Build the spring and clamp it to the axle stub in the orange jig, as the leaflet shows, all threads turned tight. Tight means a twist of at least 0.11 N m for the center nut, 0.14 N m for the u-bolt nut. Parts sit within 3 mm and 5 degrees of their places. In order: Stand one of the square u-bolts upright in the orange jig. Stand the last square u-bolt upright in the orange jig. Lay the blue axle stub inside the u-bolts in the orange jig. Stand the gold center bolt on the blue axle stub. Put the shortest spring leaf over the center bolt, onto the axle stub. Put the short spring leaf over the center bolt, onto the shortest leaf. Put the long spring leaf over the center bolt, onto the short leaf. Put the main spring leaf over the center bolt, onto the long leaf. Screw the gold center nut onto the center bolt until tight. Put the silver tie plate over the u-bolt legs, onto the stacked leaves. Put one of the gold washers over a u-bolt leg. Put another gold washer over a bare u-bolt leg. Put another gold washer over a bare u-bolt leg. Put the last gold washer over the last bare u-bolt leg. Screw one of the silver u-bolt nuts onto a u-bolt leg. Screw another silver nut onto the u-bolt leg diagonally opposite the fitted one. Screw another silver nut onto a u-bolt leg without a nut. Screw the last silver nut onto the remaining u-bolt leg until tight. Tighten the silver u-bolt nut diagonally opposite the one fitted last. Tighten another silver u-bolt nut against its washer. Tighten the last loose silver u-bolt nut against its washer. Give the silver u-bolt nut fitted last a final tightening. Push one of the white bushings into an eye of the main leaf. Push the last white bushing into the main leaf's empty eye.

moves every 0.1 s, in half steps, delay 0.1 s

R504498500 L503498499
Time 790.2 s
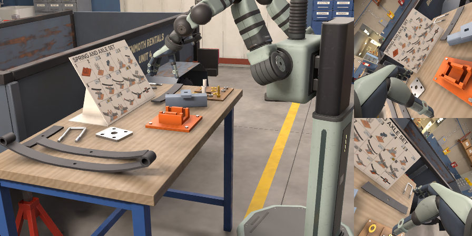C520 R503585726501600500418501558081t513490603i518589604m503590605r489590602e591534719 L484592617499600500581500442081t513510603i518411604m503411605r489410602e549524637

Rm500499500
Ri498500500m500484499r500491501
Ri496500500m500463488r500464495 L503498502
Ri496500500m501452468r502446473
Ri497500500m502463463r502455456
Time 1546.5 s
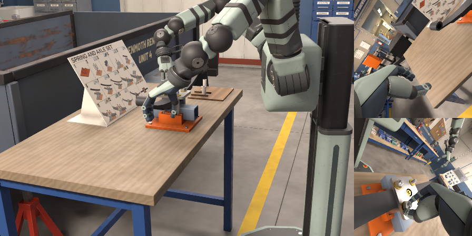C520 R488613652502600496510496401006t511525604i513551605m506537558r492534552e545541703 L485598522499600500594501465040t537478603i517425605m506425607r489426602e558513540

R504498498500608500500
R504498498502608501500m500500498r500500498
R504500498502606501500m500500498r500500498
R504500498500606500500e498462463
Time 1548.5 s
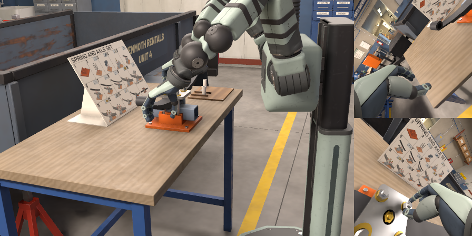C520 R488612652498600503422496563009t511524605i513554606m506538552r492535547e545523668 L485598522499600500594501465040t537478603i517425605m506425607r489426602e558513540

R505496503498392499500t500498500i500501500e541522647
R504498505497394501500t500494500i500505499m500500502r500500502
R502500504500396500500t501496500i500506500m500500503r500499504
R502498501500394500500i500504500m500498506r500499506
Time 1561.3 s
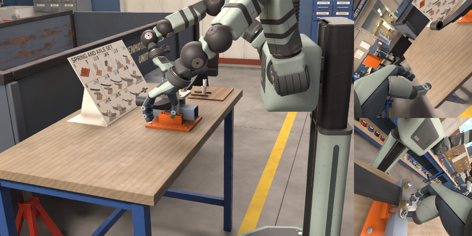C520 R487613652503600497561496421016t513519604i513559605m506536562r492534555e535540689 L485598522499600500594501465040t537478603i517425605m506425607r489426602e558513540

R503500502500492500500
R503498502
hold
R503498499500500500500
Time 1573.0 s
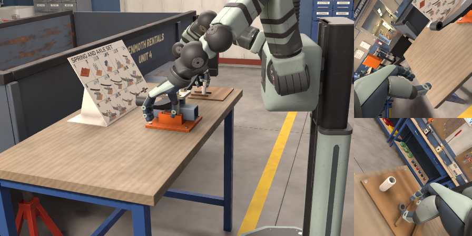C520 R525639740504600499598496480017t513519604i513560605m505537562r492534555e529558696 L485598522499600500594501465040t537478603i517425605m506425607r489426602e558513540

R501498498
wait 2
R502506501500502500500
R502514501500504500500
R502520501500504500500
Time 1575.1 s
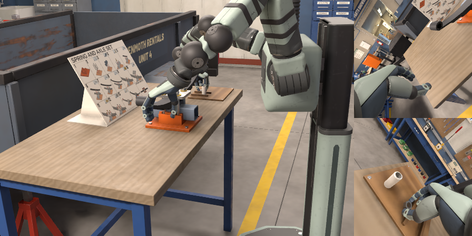C520 R524644741504600498597496477010t513523605i513555605m505537562r492534555e530563700 L485598522499600500594501465040t537478603i517425605m506425607r489426602e558513540

Rt500501500i500499500
Rt500505499i500496499
Rt500509497i501492497m500500497r500500498
Rt501512496i502489496
Rr500500497
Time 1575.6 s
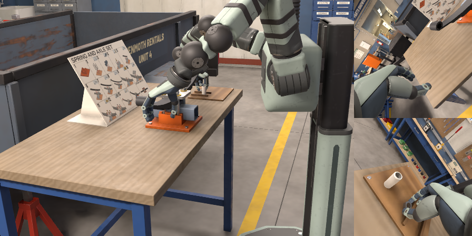C520 R524644741504600498597496477008t513524605i513552605m505537562r492534555e530563700 L485598522499600500594501465040t537478603i517425605m506425607r489426602e558513540

R504496498t501513497i502489497m500500497
R504492498t501512497r500500498
R503488499m500500497r500500498
R503486499r500500498e505500508
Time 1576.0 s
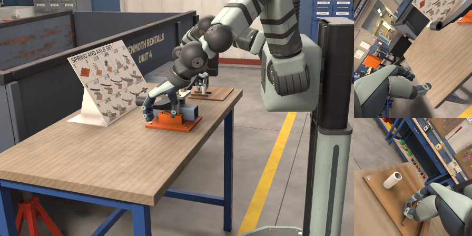C520 R524644741504600498597496477007t513525604i513552605m505537558r492534552e530562699 L485598522499600500594501465040t537478603i517425605m506425607r489426602e558513540

R503482499
R503478499m500500498r500500498
R503482499
R503490499
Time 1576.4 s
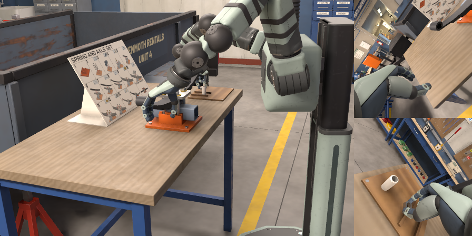C520 R524640741504600498597496477006t513525604i513552606m505537556r492534550e530561700 L485598523499600500594501465040t537478603i517425605m506425607r489426602e558513540

Rm500500498r500501498
hold
hold
hold
R504498498m500501499r500501499
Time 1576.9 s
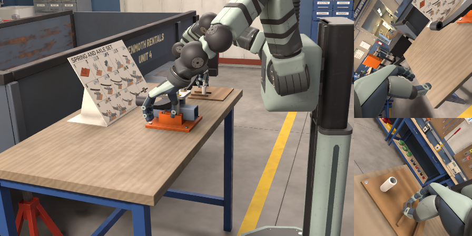C520 R524639741504600498597496477007t513525604i513552606m505537554r492535548e531560700 L485598522499600500594501465040t537478603i517425605m506425607r489426602e558513540

hold
hold
R503500499
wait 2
R504478498
R504454498
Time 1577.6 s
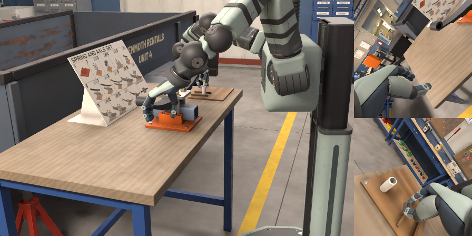C520 R524639741504600498597496477007t513525604i513552606m505538553r492536547e531560700 L485598522499600500594501465040t537478603i517425605m506425607r489426602e558513540

R502424497
R504402498
R503386499
R506380499
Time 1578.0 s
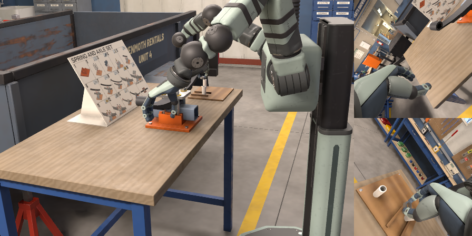C520 R524625741504600498597496477007t513525604i513552606m505538553r492536547e536550700 L485598522499600500594501465040t537478603i517425605m506425607r489426602e558513540

R504382493
R505392482
R505418456500498500500
R504446427500496500500
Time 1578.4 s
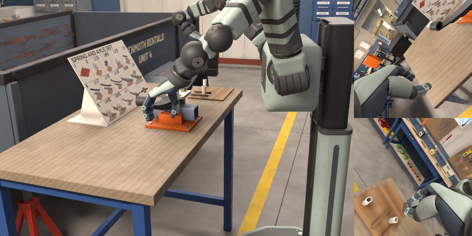C520 R524600739504600498597496477007t513525604i513552606m505538553r492536547e548536701 L485598523499600500594501465040t537478603i517425605m506425607r489426602e558513540

R506474399501494498500e500450422
R506490383501494498500e491454404
R507498374500494500500
R505500375500494500500
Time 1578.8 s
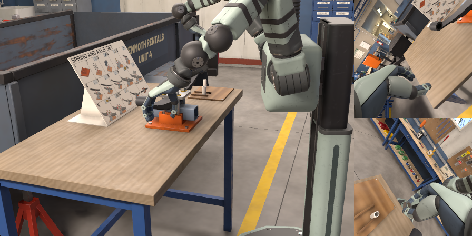C520 R525593720505600499598495481007t513525604i513552606m505538553r492536547e549525685 L485598522499600500594501465040t537478603i517425605m506425607r489426602e558513540

R499500376500492500500
R489500376497492501500
R481500378497494501500
R473500380500494500500
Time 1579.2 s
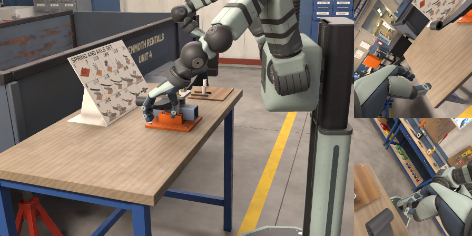C520 R525593693505600500599495487007t513525604i513552606m505538553r492536547e551519668 L485598522499600500594501465040t537478603i517425605m506425607r489426602e558513540

R463498384500494500500
R454498387499494502500
R446500392499494502500
R441500393498494499500
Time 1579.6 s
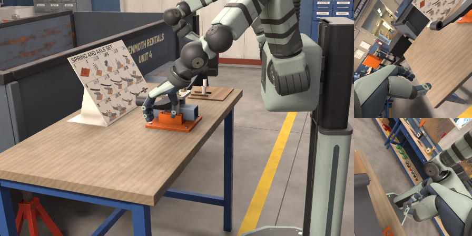C520 R518592671505600501600495491007t513525604i513552606m505538553r492536547e553519671 L485598522499600500594501465040t537478603i517425605m506425607r489426602e558513540

R438500393497494501500t502511497
R437502395499496502500
R443512404499496502500
R455524419497496501500
